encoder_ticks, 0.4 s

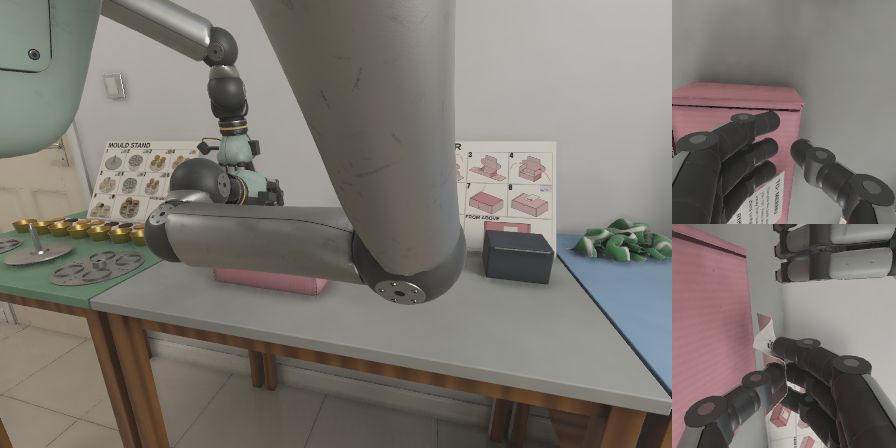R joints 35 11 -91 104 80 -54 4, 556 62 953, 93 15 -34, 33 6 94, 0, tips 0 -7 144, 23 1 145, 0 6 146, -23 0 145. L joints 106 22 -126 84 -59 12 -24, 625 170 942, 11 0 -99, 99 6 11, 9, tips 0 14 145, 23 -12 146, 0 -12 146, -23 -12 147. Torso joints 776. Base. Camera -15 -313 1121, 88 35 -31, 36 -93 -2
2444,2170,1012,3228,2962,1432,2089,0,0,-7,144,23,1,145,0,6,146,-23,0,145,3256,2302,618,3004,1374,2185,1772,9,0,14,145,23,-12,146,0,-12,146,-23,-12,147,776,0,0,2048

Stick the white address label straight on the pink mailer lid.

2347,2171,1073,3202,2888,1519,2104,0,0,-3,143,23,1,145,0,-1,143,-23,1,145,3255,2302,618,3004,1375,2185,1772,10,0,15,145,23,-13,146,0,-13,146,-23,-13,147,776,0,0,2048
